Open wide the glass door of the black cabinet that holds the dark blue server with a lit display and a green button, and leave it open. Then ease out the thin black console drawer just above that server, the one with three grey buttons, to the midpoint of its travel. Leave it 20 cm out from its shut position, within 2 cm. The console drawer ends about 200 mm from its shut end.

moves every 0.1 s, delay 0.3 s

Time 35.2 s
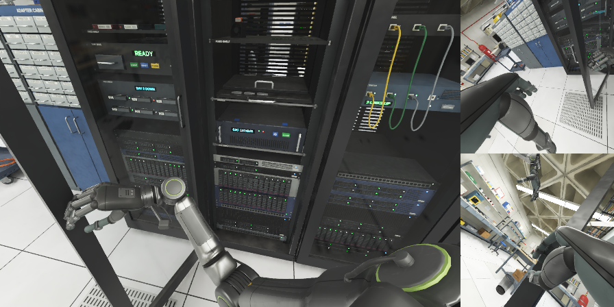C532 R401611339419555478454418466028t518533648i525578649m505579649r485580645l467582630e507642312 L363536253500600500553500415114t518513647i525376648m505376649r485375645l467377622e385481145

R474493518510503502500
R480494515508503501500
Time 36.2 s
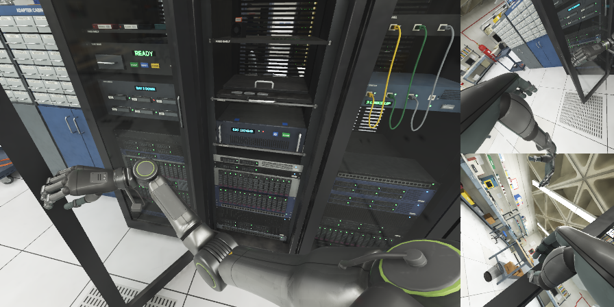C532 R380607352417555495455427449028t518533648i525578649m505579649r485579645l467582630e495627323 L363536253500600500553500415114t518513647i525376648m505376649r485375645l467377622e385481145

R502498500
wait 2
R511495505500504501500
R521492511501509502500
R534489517501514503500
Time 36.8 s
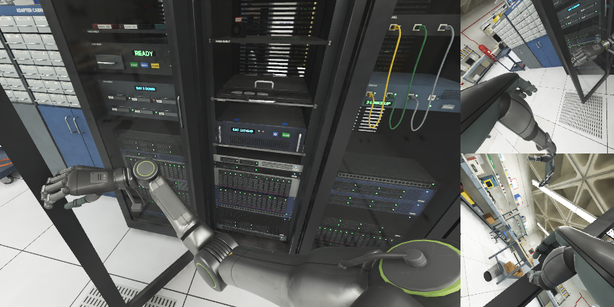C532 R381607352417555495455427449028t518533648i525578649m505579649r485579645l467582630e495627323 L363536253500600500553500415114t518513647i525376648m505376649r485375645l467377622e385481145

R542486520502517504500
R549484523502520505500
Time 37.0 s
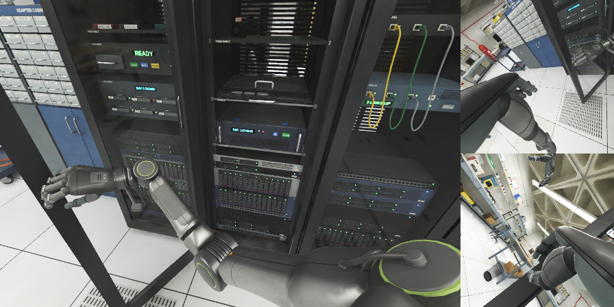C532 R381606352417555495455427449028t518533648i525578649m505579649r485579645l467582630e495627323 L363536253500600500553500415114t518513647i525376648m505376649r485375645l467377622e385481145

R554482525502522505500
R557481528502524505500
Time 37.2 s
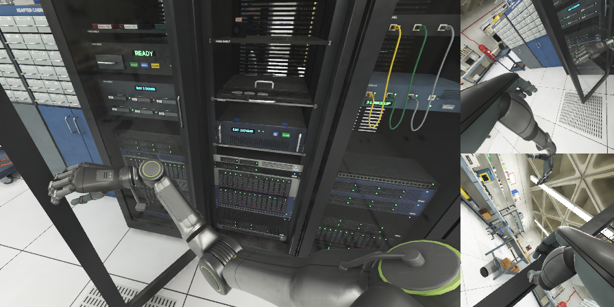C532 R386605355416554502452427452028t518533648i525578649m505579649r485579645l467582630e499630322 L363536253500600500553500415114t518513647i525376648m505376649r485375645l467377622e385481145

R559480529501525505500
R559480530502525506500
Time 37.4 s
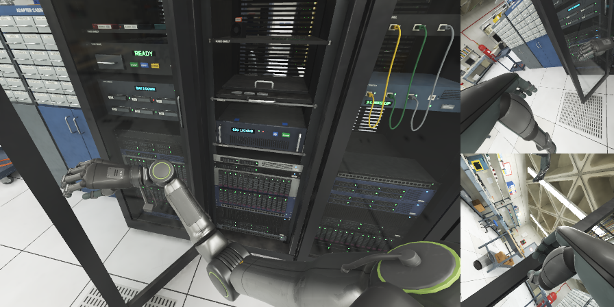C532 R393602360415552511449426457028t518533648i525578649m505579649r485579645l467582630e504635321 L363536253500600500553500415114t518513647i525376648m505376649r485375645l467377622e385481145

R559480531502525506500
R559480531502525506500
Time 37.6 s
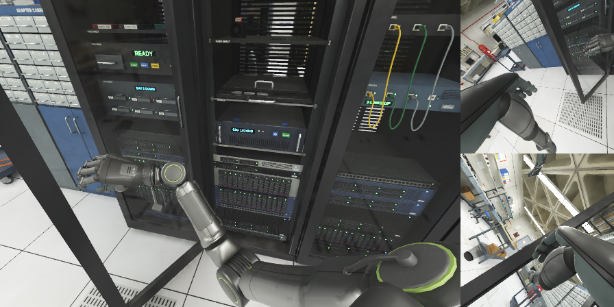C532 R402599365416550523445425463028t518533648i525578649m505579649r485579645l467582630e510639319 L363536253500600500553500415114t518513647i525376648m505376649r485375645l467377622e384481145

R559481532502525505500
R559481532503525505500
